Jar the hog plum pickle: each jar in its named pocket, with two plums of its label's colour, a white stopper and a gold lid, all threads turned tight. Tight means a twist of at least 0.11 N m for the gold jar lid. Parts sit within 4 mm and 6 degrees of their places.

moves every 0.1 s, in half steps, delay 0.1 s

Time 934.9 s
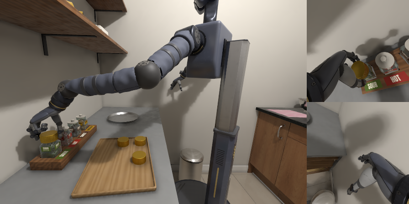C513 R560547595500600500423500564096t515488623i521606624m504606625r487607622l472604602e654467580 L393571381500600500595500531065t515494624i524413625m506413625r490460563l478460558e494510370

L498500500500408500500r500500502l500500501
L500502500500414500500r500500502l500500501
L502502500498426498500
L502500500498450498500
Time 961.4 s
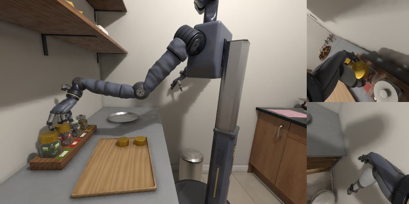C513 R561547595500600500423500564096t515488623i521606624m504606625r487607622l472604602e654467580 L393570403500600500541500591064t515493625i524414625m506413626r490460566l479461560e485528426

L498502500502504500500
L500502500502500500500t500496500i500505500m500506500
L500500500500502500500t500496500i500505500m500506500
L500500500500528500500t500501500i500505500m500506499
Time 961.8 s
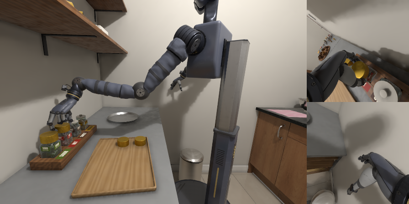C513 R560547595500600500423500564096t515488623i521606624m504606625r487607622l472604602e654467580 L393570403500600500543500590055t515490625i524420626m506419626r490460566l479461560e485529426

L500500500500558500500t500496500i499502500m500503499
L502500500500582500500t500486498i499505499m500506498r500500498l500500498
L502500500500598500500t501475497i499509499m500509498r500500497
L500500500500604500500t501474496i499511498m499511497l501500497
